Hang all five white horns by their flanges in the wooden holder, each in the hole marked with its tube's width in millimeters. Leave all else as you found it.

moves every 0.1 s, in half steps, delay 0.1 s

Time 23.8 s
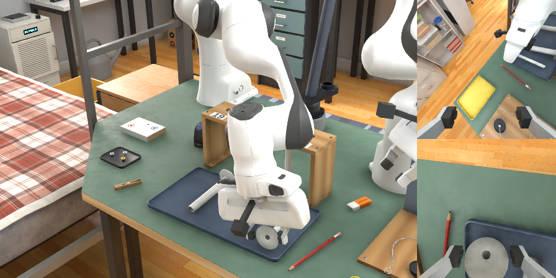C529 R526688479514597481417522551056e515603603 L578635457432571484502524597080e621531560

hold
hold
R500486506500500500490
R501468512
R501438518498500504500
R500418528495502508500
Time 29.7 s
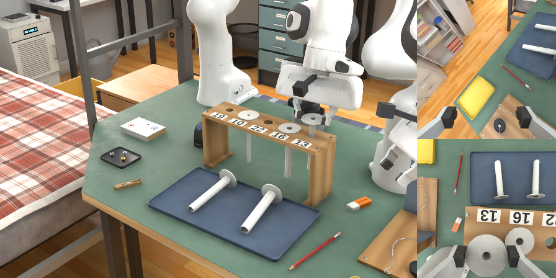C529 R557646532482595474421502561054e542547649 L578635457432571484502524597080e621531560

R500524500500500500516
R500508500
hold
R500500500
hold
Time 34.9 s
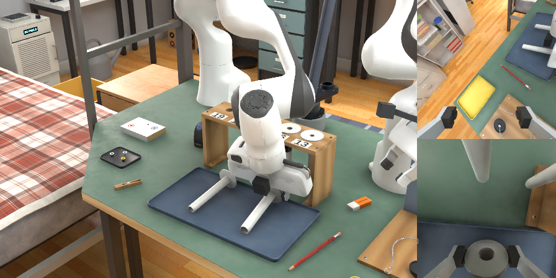C529 R534687523516595526584500446054e512575610 L578635457432571484502524597080e621531560

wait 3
R496482496
R495460492
R495424486
R499398490
R508376499500502498500
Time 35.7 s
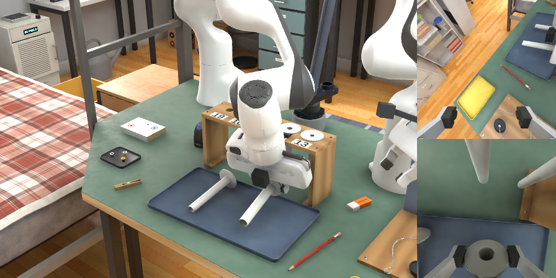C529 R533679521516595526584500446054e512571612 L578635457432571484502524597080e621531560

R521370512502504496500e503440540
R536374527503510492500
R547382542505516488500
R554390552507522485500
R565398561510528481500
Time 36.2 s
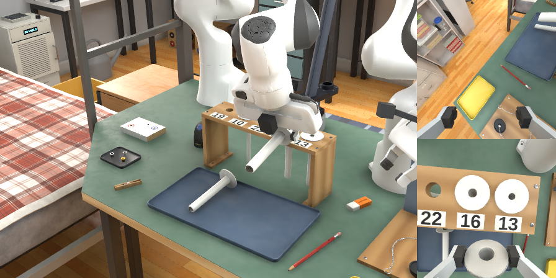C529 R540646526523594525579496439054e511554624 L578635457432571484502524597080e621531560

R571410570512530477500
R574422578514532475500
R578438584518534473500
R582452587520534471500
R579478588524534470500
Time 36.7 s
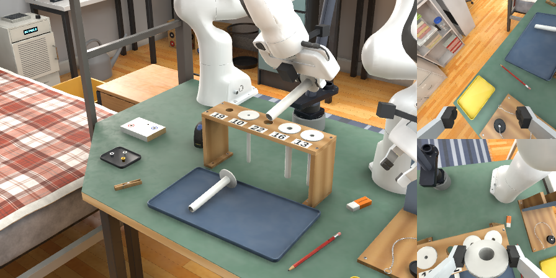C529 R559623545549584523556490418054e510539644 L578635457432571484502524597080e621531560

R572506584526532470500
R553544568524528474500
R534570549520520479500
R514574527513512487500
R499562510506506494500
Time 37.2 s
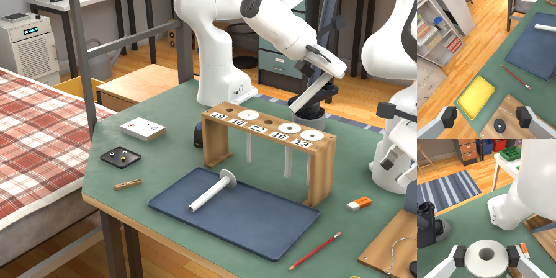C529 R576628564573564522530498405054e511535653 L578635457432571484502524597080e621531560

R484534499
R474506494500500502500
R467478489497500508500
R461462487495500514500
R453458486495500518500
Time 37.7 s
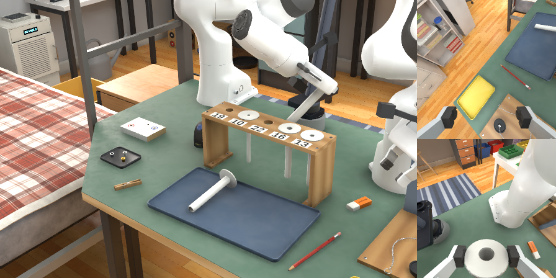C529 R571634564575563521528500404054e510536651 L578635457432571484502524597080e621531560

R447460484495500518500
R445464482493500517500
R441470481493498517500
R441474481493498517500
R439476481493500515500
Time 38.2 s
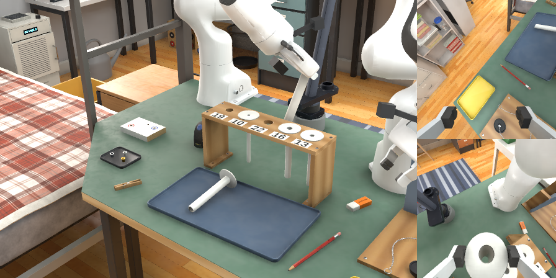C529 R557624560564575518528499404054e508533658 L578635457432571484502524597080e621531560

R443474482
R445472484498500504500
R447480484
R449490484
R459500487500500500500
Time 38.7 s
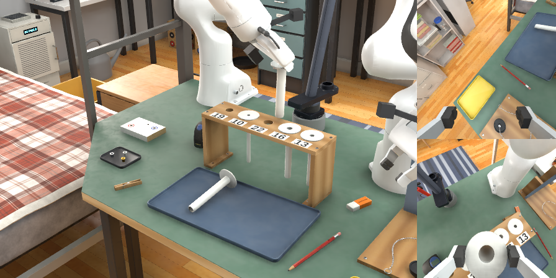C529 R541617556558580514528497404054e505532660 L578635457432571484502524597080e621531560

R473500492
hold
hold
hold
R500500500
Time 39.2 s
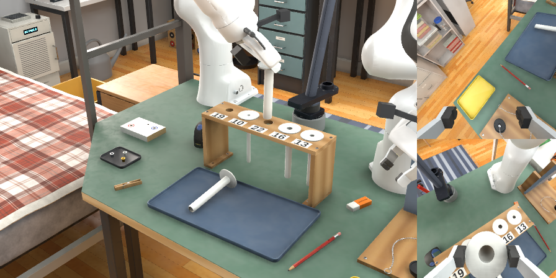C529 R535617554558580514528497404054e504533659 L578635457432571484502524597080e621531560

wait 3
R500508500498500498500
R500514500496500496500
R500514500498500496500
R500512500
R500512500
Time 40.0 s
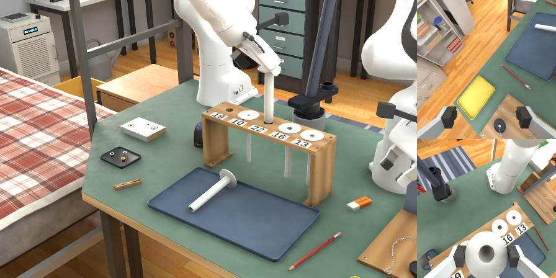C529 R535620554560579513528495404054e504533658 L578635457432571484502524597080e621531560

R500510500
R500506500
hold
hold
hold
R500512500
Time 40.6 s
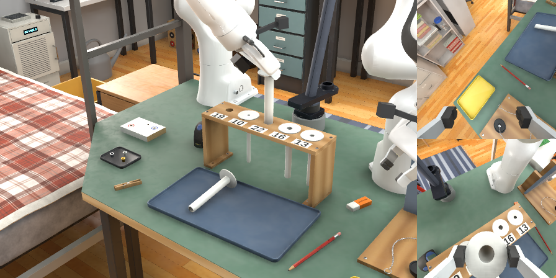C529 R535622554560579513528495404054e504533657 L578635457432571484502524597080e621531560

R500530500
R500556500
R500574500
R500588500e507516460
R500588500
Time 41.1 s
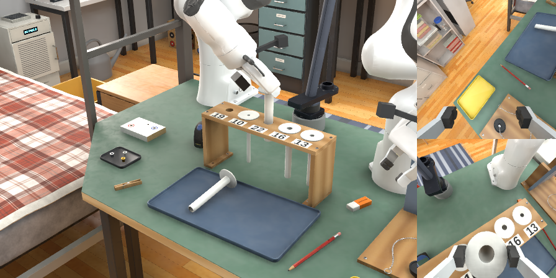C529 R535635554560579514528495404054e504535652 L578635457432571484502524597080e621531560

R500576500
R500560500
R500540500
R498522502500500502516
R498508500
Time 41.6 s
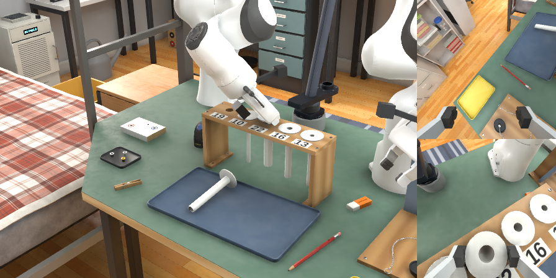C529 R535652554560579514528495404054e505540643 L578635457432571484502524597080e621531560

R500504500500500500500
hold
hold
hold
R496490498
R487478493498498502500
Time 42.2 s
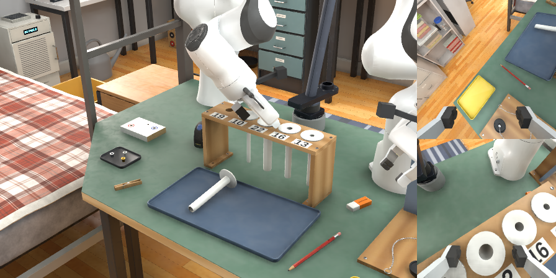C529 R535652554559579514528495404070e505540642 L578635457432571484502524597080e621531560

R466464477493490510500
R447460464489480515500
R426472448486472523500
R410496441484464529500
R410526443486460531500
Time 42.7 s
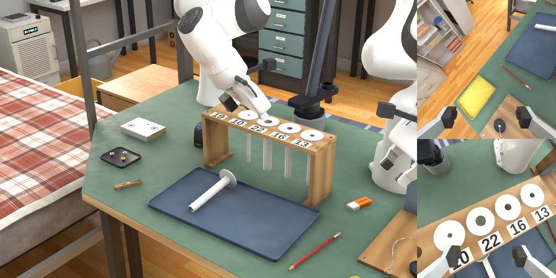C529 R524644546548586515542492410070e503540642 L578635457432571484502524597080e621531560

R418550449488462529500
R440580467492466527500e508538448
R459598483492472521500e512540451
R486598497495482514500
R497582508497492508500
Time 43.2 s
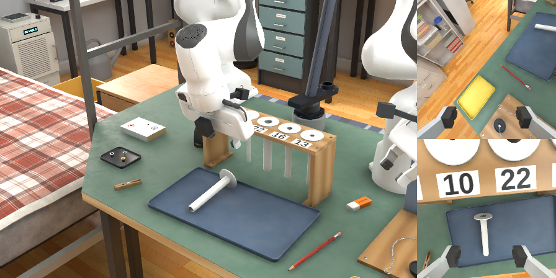C529 R505660535520596518571498430070e503549629 L578635457432571484502524597080e621531560

R509556511
R507534509
R504514502
hold
hold
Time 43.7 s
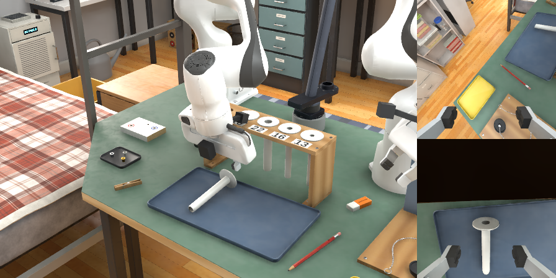C529 R505673537516597517574500432070e503554625 L578635457432571484502524597080e621531560

hold
hold
R502510504
R505522508
R509542513
R511552515
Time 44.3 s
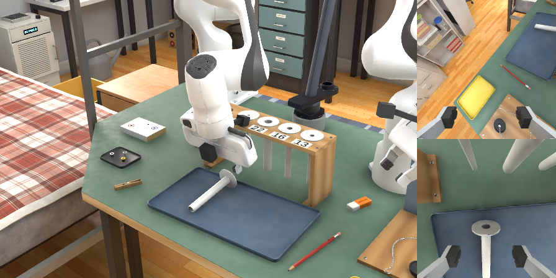C529 R506676538516597517573500432070e504554624 L578635457432571484502524597080e621531560

R511552515
R511540511
R508526507
R504514504
hold
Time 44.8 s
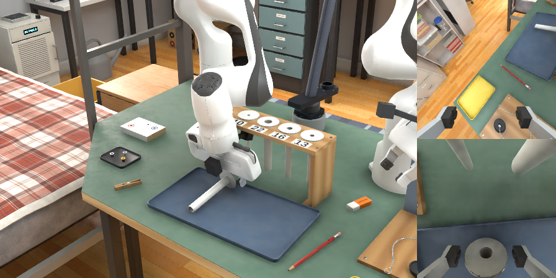C529 R508687541516597517573500432070e504558620 L578635457432571484502524597080e621531560

hold
R500500498500500500475
R500500500e508500501
hold
hold
hold
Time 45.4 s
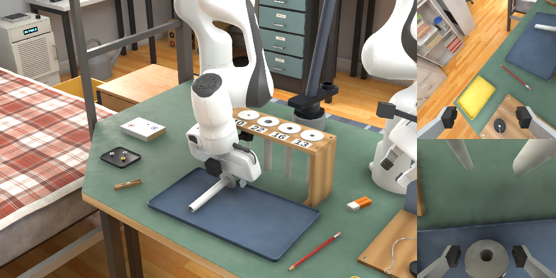C529 R508688541516597517573500432070e505559620 L578635457432571484502524597080e621531560

hold
hold
hold
hold
hold
R496482496
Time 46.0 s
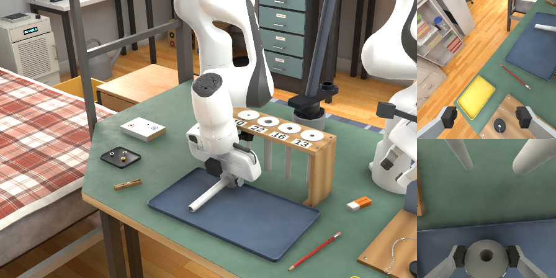C529 R508688541516597517573500432054e505559620 L578635457432571484502524597080e621531560

R493460491
R491426489500502500500
R496400494500504498500
R508378501500506494500
R521374516505510490500
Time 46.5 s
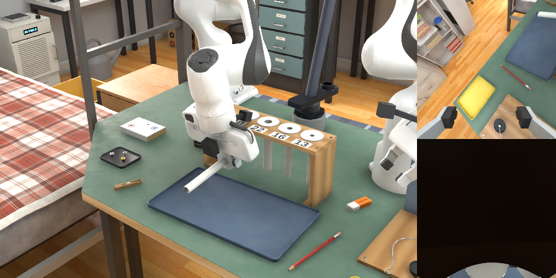C529 R507670539517597516572499430054e504552626 L578635457432571484502524597080e621531560

R538378533507514489500
R551384544507518487500
R562394557507518485500
R569404566509520483500
R579416572509520483500
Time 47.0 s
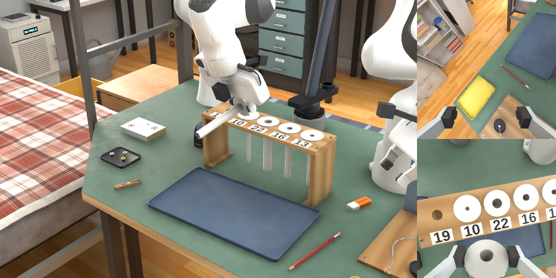C529 R520638550531594516560494420054e504537647 L578635457432571484502523597080e621531560

R582428579511520483500
R588442585514520481500
R589458589514522479500
R591484591516522479500
R583512589516522479500e498494556
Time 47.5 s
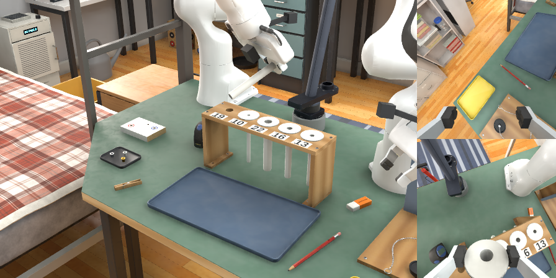C529 R543623572550585517541494409054e506530671 L578635457432571484502523597080e621531560

R563548573516518481500
R540572551511514487500
R518576527507508492500
R501562510
R484534499
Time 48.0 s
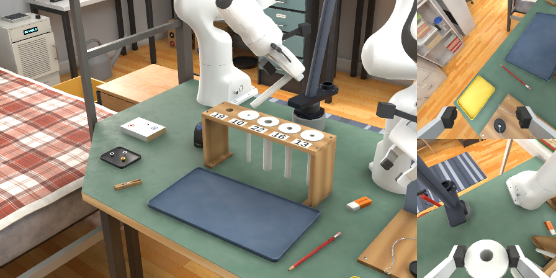C529 R555637586562577517528499404054e507530675 L578635457432571484502524597080e621531560

R474504494
R467474489
R461454489500500504500
R453448486
R449450484498500504500
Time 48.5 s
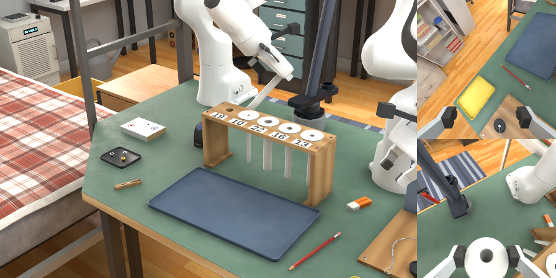C529 R546633584561577517528499404054e506529676 L578635457432571484502524597080e621531560

R445458482498500504500
R441464481498498504500
R435470479498498504500
R433474479496500504500
R437472481
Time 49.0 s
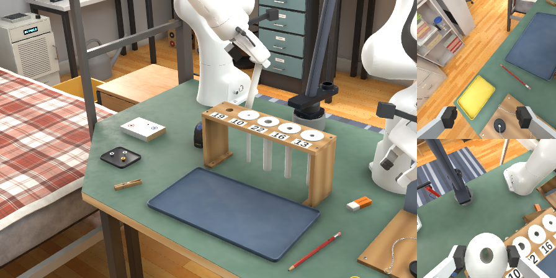C529 R530623580559579515528498404054e503529679 L578635457432571484502524597080e621531560

R443468482498500502500
R441474481
R443486484
R453498486
R473502490
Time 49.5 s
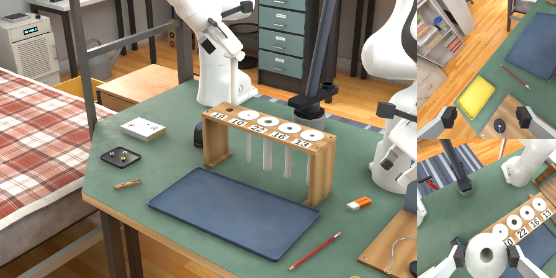C529 R514617575558580514528497404054e502529678 L578635457432571484502524597080e621531560

R486502495
hold
hold
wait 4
R502506500498500498500
R502510500
